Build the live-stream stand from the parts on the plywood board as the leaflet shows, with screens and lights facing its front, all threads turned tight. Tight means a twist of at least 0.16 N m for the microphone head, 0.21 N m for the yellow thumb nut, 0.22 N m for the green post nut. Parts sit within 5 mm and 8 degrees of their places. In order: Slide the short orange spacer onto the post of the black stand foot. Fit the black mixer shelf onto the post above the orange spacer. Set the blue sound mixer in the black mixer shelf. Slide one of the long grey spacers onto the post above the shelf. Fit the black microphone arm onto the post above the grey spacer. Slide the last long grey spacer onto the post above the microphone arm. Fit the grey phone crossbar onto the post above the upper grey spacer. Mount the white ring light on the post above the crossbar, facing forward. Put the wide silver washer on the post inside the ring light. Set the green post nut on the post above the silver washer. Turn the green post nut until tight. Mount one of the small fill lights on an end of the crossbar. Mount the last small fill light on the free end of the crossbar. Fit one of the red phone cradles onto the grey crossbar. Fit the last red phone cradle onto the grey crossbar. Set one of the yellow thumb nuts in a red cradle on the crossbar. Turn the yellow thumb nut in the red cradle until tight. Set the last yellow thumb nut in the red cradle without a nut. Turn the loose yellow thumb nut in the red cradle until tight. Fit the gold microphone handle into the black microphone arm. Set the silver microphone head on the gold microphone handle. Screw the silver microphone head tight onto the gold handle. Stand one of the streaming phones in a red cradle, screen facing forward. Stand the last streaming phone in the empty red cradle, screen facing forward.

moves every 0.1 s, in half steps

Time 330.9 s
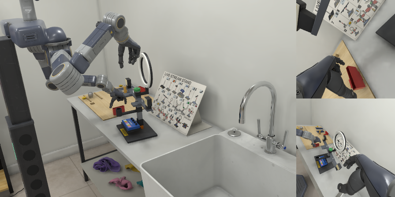C521 R467584584485598510556500583055t515512624i523582626m506582625r490540566l478539559e419574506 L435687719484594530412500452065t515508624i516399624m506457575r490460566l479461559e341634702

L496524501
L498520501
L498516501
L498508501
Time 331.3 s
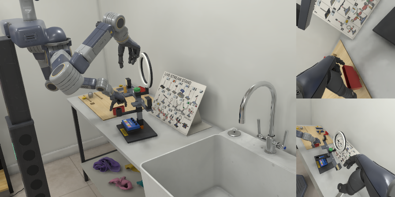C521 R467584584485598510556500583055t515512624i523582626m506582625r490540566l478539559e419574506 L434692719484594530412500453065t515508624i516399624m506457575r490460566l479461559e341634701

hold
hold
Lt500495500i500507501
Lt500494500i500509501
hold
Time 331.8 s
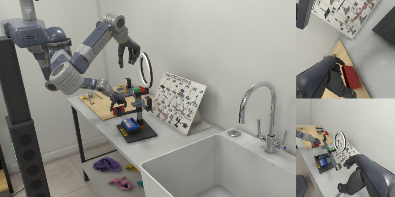C521 R467584584485598510556500583055t515512624i523582626m506582625r490540566l478539559e419574506 L434692719484594530412500453058t515504624i516405625m506457575r490460566l479461559e341634701

Lt499495500i499506500
Lt499494500i499505500
Lt500497500i499500500
Lt501494501i501505501m500500499r500500499
